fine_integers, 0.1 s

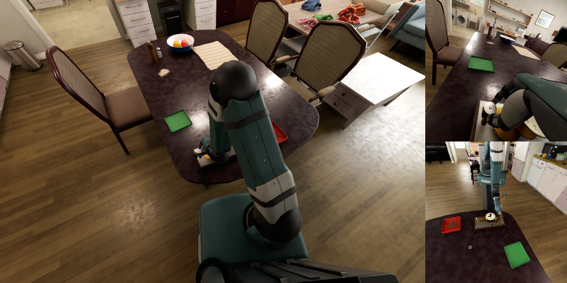R 445 200 97, 4 39 -92, 100 -6 2, 10, tips 10 30 124, 16 66 126, 6 45 63. Base. Camera 9 168 863, 54 -4 -84, -8 -100 0
44507,19958,9654,-20716,-19576,-4400,1046,1002,2979,12368,1647,6565,12552,637,4486,6269,0,0,0

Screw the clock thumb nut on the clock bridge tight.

44600,19860,9643,-20714,-19592,-4373,2040,1102,2079,12368,1747,7365,12552,637,4486,6469,-2,0,1
